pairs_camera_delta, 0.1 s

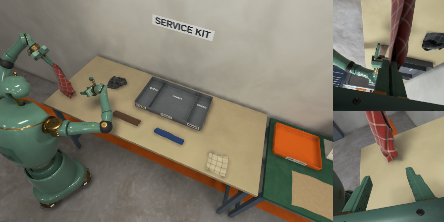R -640 -159 1499, -83 0 56, 45 -61 66, 60. L -839 -345 1394, 55 68 49, 37 -72 58, 2. Base. Camera 1287, 7 -62 -78

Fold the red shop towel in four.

R: position x=-2 y=+14 z=+17 rotation rx=+6.7 ry=-5.7 rz=-1.0 | L: position x=-2 y=-5 z=-5 rotation rx=+1.1 ry=-4.1 rz=+2.1 grip=-2 | base forward=+0 left=+0 turn_left=+0.0
